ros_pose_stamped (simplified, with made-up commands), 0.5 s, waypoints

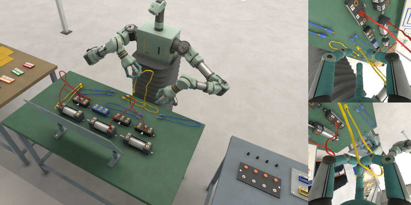R 414 62 383, 5 70 -71, -45 65 61, 7, tips 0 -12 132, 10 4 132, -10 6 132. L 397 208 229, 21 -58 -79, 95 -7 31, 41, tips 0 28 146, 25 -14 147, -25 -15 146. Base. Camera 1334 586 1234, -64 -28 -71, -45 89 6
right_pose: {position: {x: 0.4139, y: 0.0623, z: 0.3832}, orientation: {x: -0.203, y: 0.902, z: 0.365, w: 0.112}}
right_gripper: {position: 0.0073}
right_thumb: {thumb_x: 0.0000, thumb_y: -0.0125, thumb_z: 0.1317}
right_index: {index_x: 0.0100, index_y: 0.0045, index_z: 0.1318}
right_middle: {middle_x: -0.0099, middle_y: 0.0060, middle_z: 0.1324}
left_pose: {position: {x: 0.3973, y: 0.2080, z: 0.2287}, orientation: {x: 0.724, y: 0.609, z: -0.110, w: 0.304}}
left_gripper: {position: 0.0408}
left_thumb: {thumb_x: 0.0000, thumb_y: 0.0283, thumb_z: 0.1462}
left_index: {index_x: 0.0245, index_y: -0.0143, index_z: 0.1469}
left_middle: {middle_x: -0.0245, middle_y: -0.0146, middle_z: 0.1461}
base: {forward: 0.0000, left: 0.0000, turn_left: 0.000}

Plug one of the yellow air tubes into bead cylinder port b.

right_pose: {position: {x: 0.4138, y: 0.0665, z: 0.3023}, orientation: {x: -0.203, y: 0.902, z: 0.365, w: 0.112}}
right_gripper: {position: 0.0000}
right_thumb: {thumb_x: 0.0000, thumb_y: -0.0094, thumb_z: 0.1299}
right_index: {index_x: 0.0045, index_y: 0.0026, index_z: 0.1290}
right_middle: {middle_x: -0.0046, middle_y: 0.0030, middle_z: 0.1289}
left_pose: {position: {x: 0.3815, y: 0.1823, z: 0.1325}, orientation: {x: 0.724, y: 0.609, z: -0.111, w: 0.304}}
left_gripper: {position: 0.0402}
left_index: {index_x: 0.0245, index_y: -0.0142, index_z: 0.1470}
left_middle: {middle_x: -0.0250, middle_y: -0.0155, middle_z: 0.1461}
base: {forward: 0.0000, left: 0.0006, turn_left: 0.000}
